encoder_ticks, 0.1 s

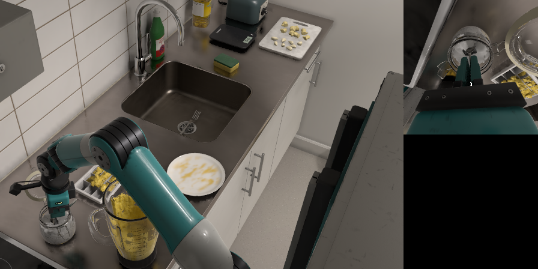R joints 11 47 90 -7 39 125, 755 -172 97, 8 9 -99, 76 -65 0, 6. Torso joints 772. Camera 65 390 1148, 32 -67 -67, -88 -47 5
2171,2581,3074,1965,2497,3465,6,772

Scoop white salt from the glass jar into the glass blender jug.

2209,2560,3105,1897,2458,3469,0,772
